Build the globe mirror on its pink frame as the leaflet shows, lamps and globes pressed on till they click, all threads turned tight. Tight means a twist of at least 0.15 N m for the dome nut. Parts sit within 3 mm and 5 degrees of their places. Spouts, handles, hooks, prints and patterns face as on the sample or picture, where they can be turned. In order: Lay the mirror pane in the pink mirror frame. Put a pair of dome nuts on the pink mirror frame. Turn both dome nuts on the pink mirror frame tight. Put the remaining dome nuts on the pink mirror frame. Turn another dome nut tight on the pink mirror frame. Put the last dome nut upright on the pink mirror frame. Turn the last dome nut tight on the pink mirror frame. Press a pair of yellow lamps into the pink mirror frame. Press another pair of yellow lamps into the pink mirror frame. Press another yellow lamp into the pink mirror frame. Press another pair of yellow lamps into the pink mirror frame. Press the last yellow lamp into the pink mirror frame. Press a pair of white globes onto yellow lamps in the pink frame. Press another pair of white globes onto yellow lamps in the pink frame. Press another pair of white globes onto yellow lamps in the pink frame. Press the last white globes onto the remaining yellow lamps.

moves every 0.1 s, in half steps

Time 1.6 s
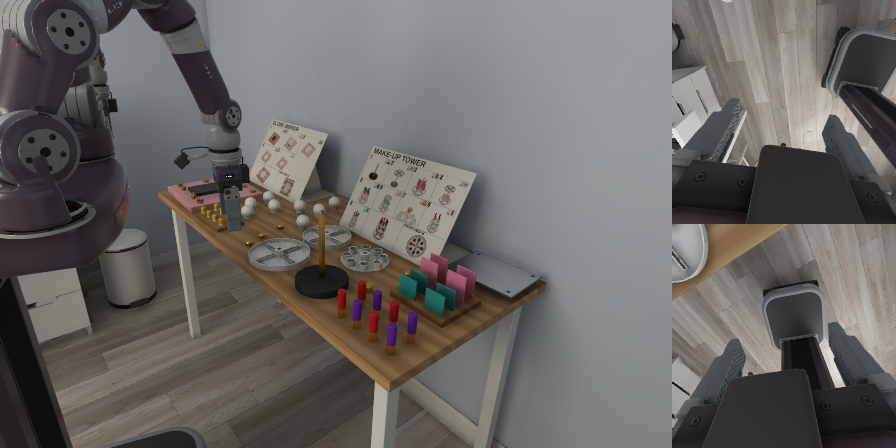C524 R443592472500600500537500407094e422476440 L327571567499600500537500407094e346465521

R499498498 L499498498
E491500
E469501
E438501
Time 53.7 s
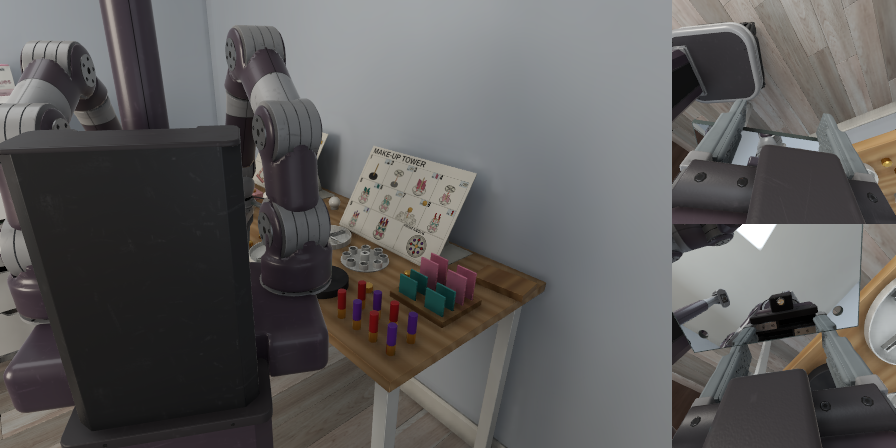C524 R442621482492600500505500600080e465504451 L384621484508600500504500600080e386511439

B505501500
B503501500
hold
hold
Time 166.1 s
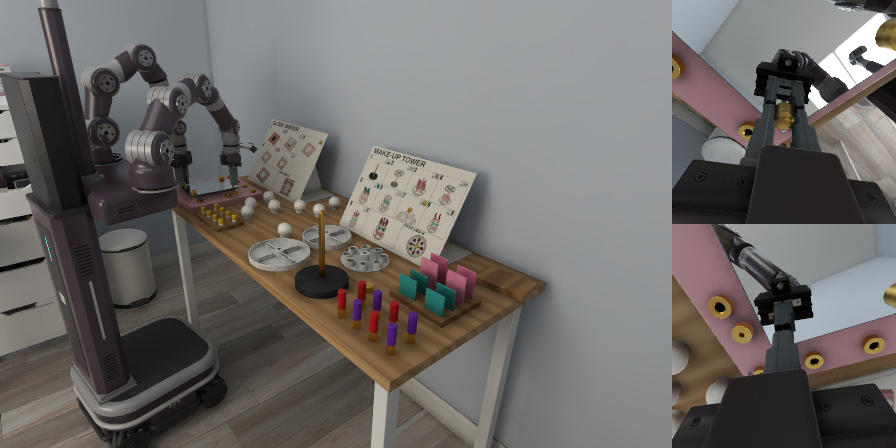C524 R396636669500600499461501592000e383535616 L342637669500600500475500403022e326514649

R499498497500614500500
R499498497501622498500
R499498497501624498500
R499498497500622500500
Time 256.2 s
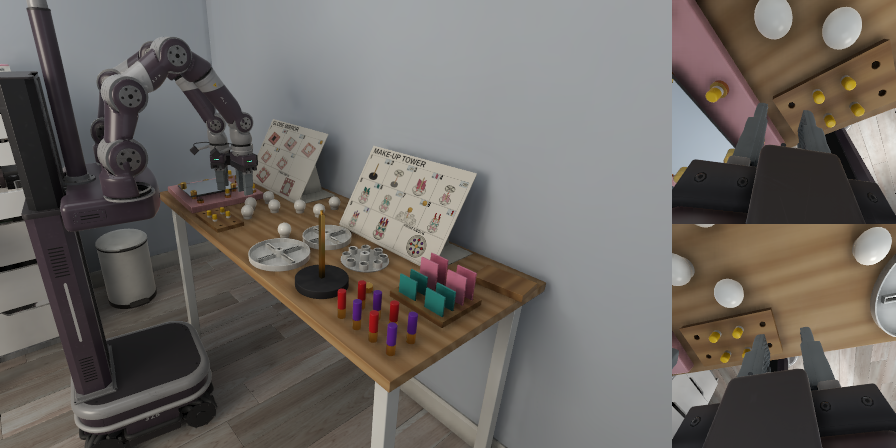C524 R426616587500600501560501420036e388508557 L396625624500600501497501400036e354511618

R538498426498522499500 L502540420498530501500
R525514451498514499500 L501548452498522499500
R511524476 L499544481498512499500
R502518492 L499526498498506499500
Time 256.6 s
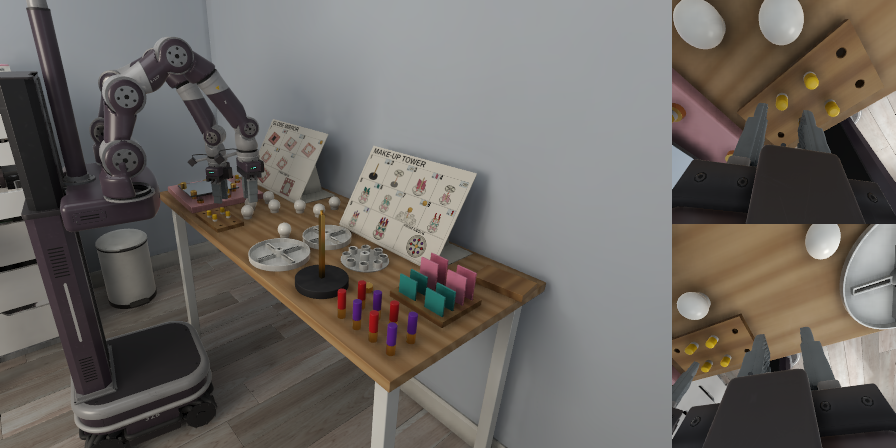C524 R431619576499600501551501414036e392509553 L397633613500600501481501402036e360517612

hold
L496500499
hold
hold
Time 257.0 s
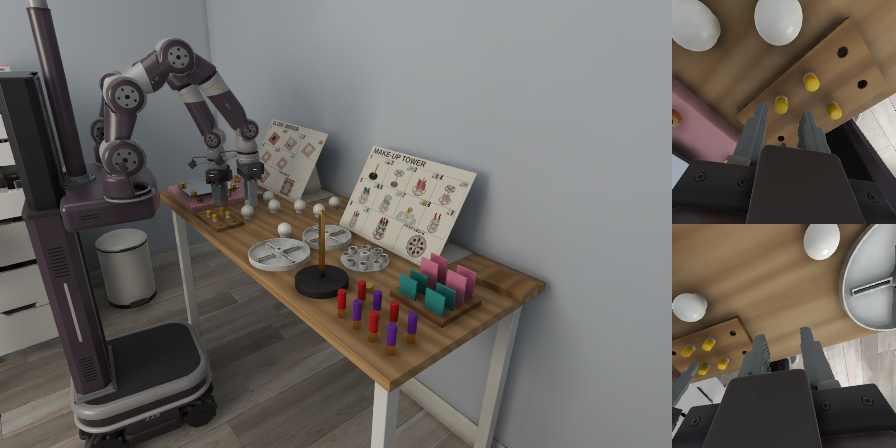C524 R432619576500600500551500414036e392509553 L396635613500600500480500402036e360517612

hold
R499500502 L499500502
hold
R498498501
L498498501
hold
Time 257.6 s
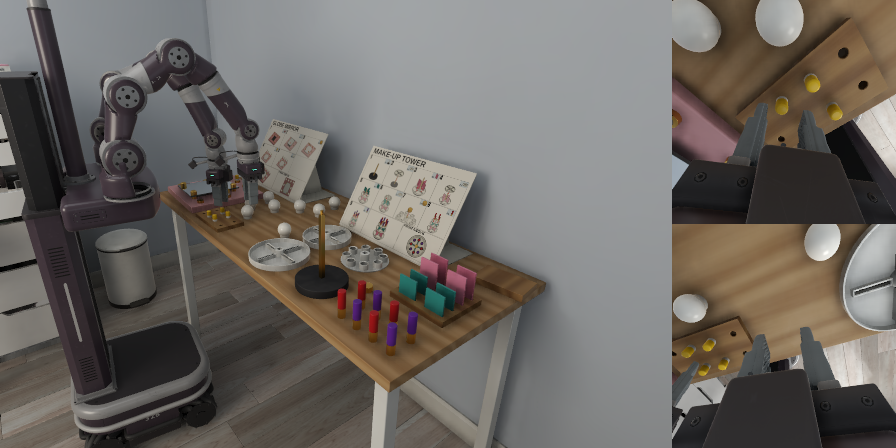C524 R432619576500600500551500414036e392509553 L397635613500600500480500402036e360518612

hold
L499520502
L499542504
L499546504
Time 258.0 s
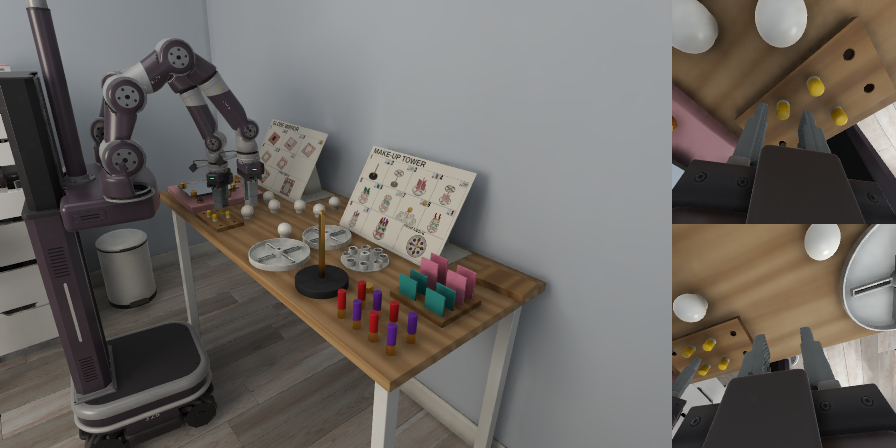C524 R432619576500600500551500414036e392509553 L396638613500600500480500402036e363521613

L498536501
L498520501
hold
hold
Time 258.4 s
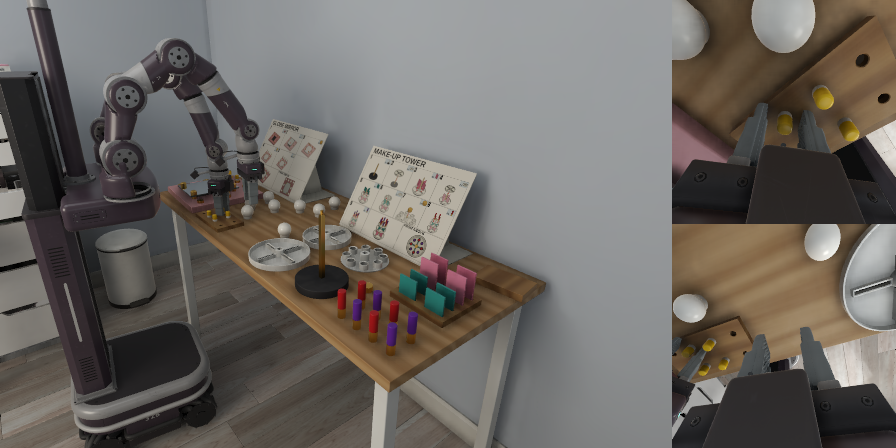C524 R432619576500600500551500414036e392509553 L397644614500600500480500402036e366524613

L498498499500500500464
hold
hold
hold
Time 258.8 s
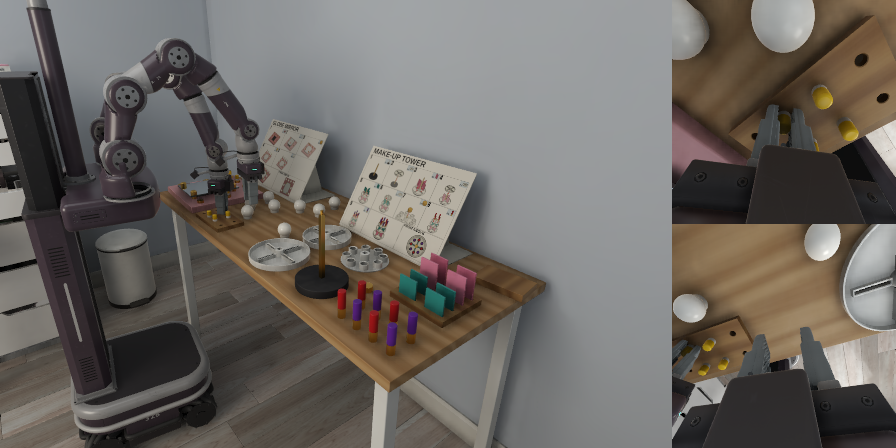C524 R432619576500600500551500414036e392509553 L397644614500600500480500402014e365524613

hold
hold
L498474499
L498446501
L498418506
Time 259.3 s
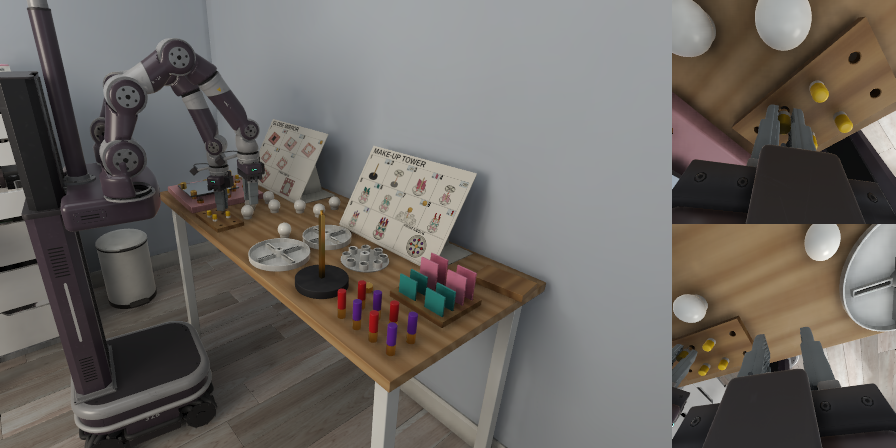C524 R432619576500600500551500414036e392509553 L397639614500600500480500402014e363520613

L498404514500498500500
L502406538500488500500
L505420568500476500500
L509450592499466502500
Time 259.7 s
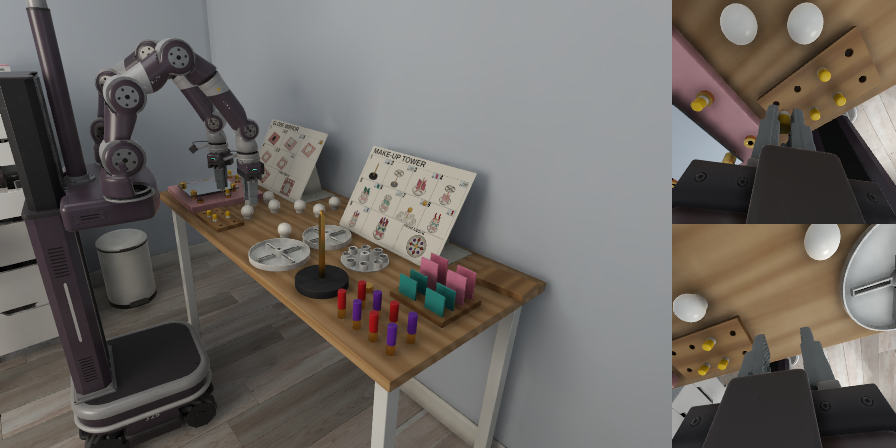C524 R432619576500600500551500414036e392509553 L397620622501600500488500401014e352510617

L511476607501460502500
L511492613502458501500
L510496615502460499500
L510498615502460499500
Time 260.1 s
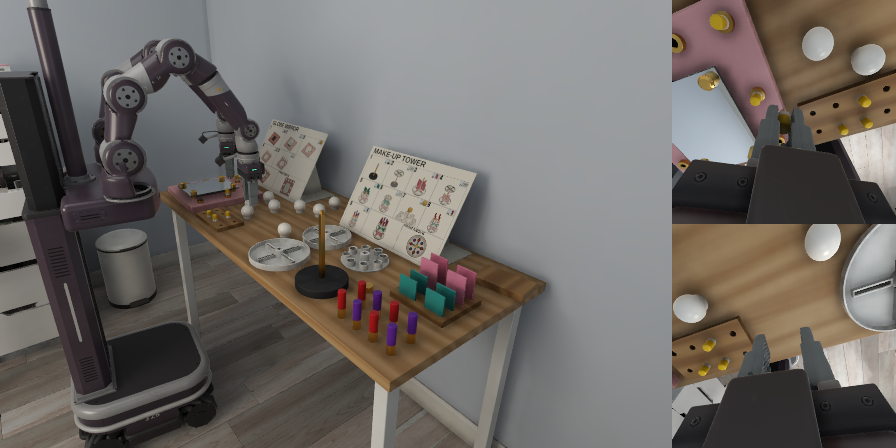C524 R432619576500600500551500414036e392509553 L399617645500600499517499401014e353511628

L510500617502458501500
L510500615502458501500
L511500613502460501500
L509502605502464499500
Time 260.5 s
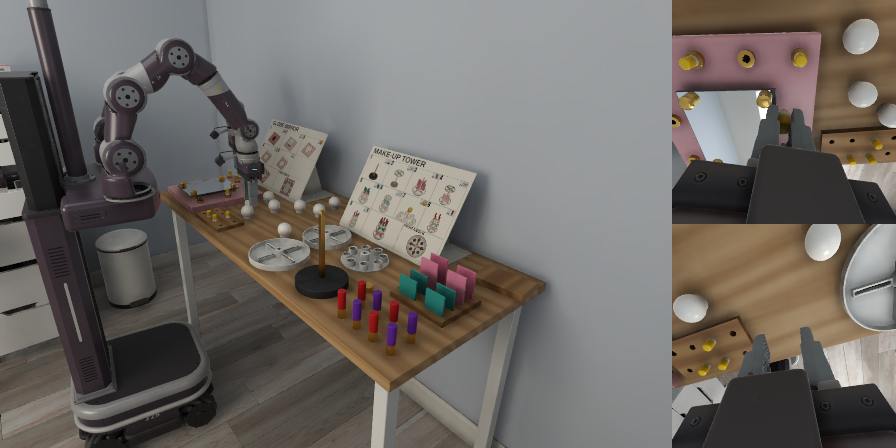C524 R432619576500600500551500414036e392509553 L402617668500600499545499411014e355516640

L507506591502468499500
L505516562502478499500
L502528530
L499522510502496501500
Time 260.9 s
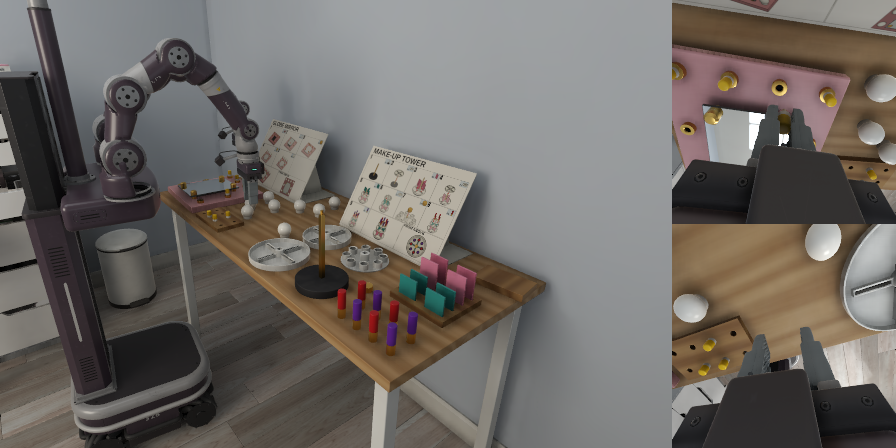C524 R432619576500600500551500414036e392509553 L403621682500600500558500419014e358522648

hold
hold
hold
hold
L498516501
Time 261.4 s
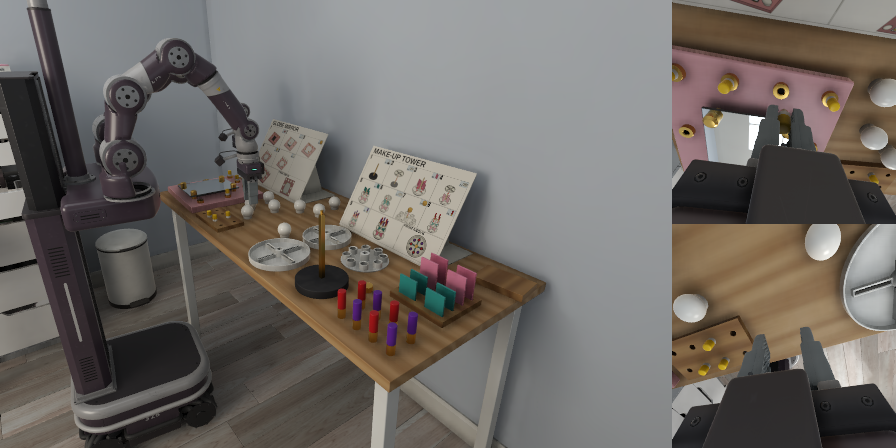C524 R432619576500600500551500414036e392509553 L403622682500600500559500419014e358523648

L495536503
L493552504
L494556505
L495546503
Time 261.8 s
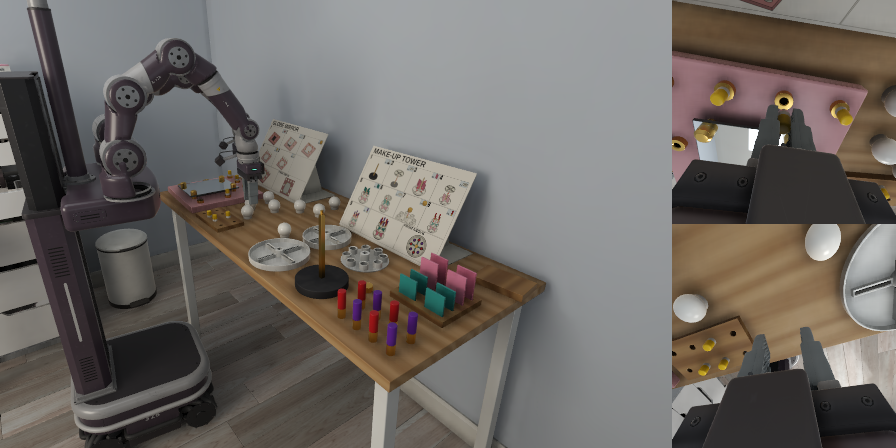C524 R432619576500600500551500414036e392509553 L402632683500600500559500419014e360529651

L496532499
L499522498
L499518498
L500508500
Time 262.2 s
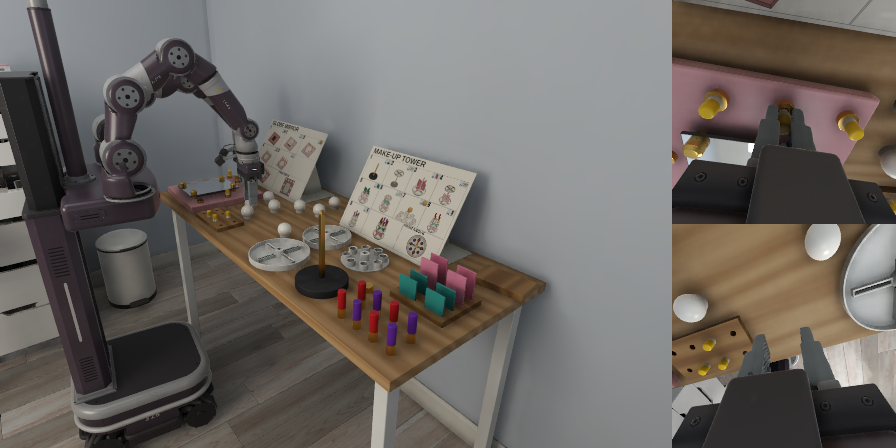C524 R432619576500600500551500414036e392509553 L402637683500600500559500419014e362532652

hold
hold
hold
L498498499
L498504499
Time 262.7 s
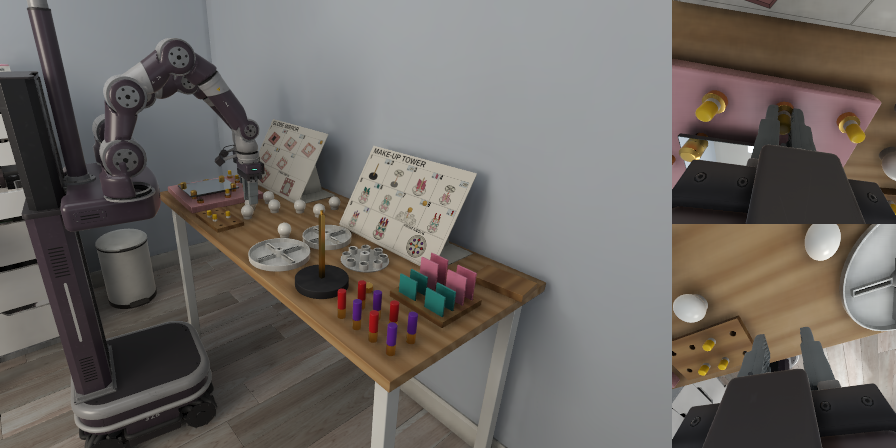C524 R432619576500600500551500414036e392509553 L402638683500600500559500419014e362533652

L498510499
L498512501
L498518501
L498522501
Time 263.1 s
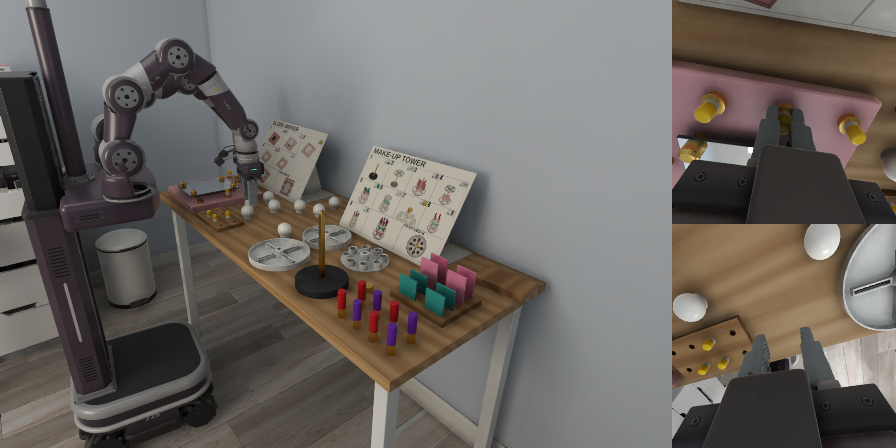C524 R431619576500600500551500414036e392509553 L402639683500600500559500419014e362533653

L498524499
L498524501
L498526501
hold
